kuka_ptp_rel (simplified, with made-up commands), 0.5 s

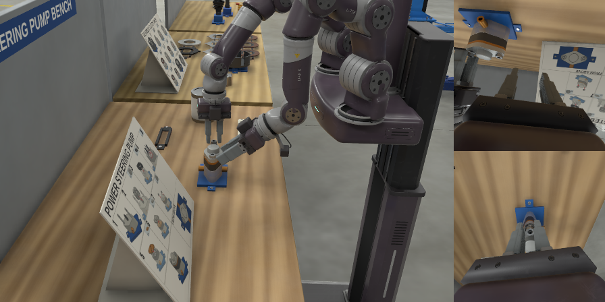R joints -33 40 26 72 0 41 -65, 452 70 108, 0 1 -100, -99 -13 0, 22. L joints 25 9 51 123 -34 -51 -1, 414 247 148, 75 -13 -65, 17 99 0, 45. Torso joints 869. Base. Camera 394 1339 729, 1 -89 -46, -100 -3 2

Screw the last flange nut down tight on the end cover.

R: PTP_REL {A1 0.04, A2 1.11, A3 -0.70, A4 -1.45, A5 0.07, A6 1.01, A7 -48.11}
